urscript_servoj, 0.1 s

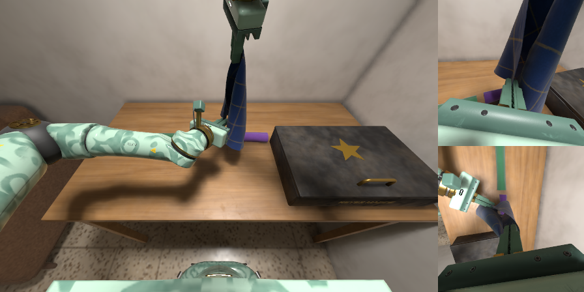R joints 143 8 -119 73 149 -89 157, 580 -42 392, 32 3 -95, 92 23 32, 2. L joints 87 29 -99 117 18 -70 -71, 559 -17 194, 83 -47 -30, -50 -87 0, 2. Torso joints 278. Base. Head 0 50. Camera 168 0 529, 64 0 -77, 0 -100 0
servoj([2.5045, 0.1470, -2.0754, 1.2718, 2.5939, -1.5475, 2.7349]) # right
rq_move(251) # right
servoj([1.5166, 0.4985, -1.7320, 2.0417, 0.3061, -1.2292, -1.2428]) # left
rq_move(251) # left
set_torso([0.278])
set_base([0.000, 0.000, 0.0000])
set_head([-0.0013, 0.8723])

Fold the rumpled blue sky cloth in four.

servoj([2.4953, 0.1635, -2.0603, 1.2900, 2.5773, -1.5440, 2.6912]) # right
rq_move(255) # right
servoj([1.5368, 0.5162, -1.7387, 2.0577, 0.3338, -1.2180, -1.2644]) # left
rq_move(252) # left
set_base([0.000, 0.000, -0.0001])
set_head([-0.0036, 0.8723])
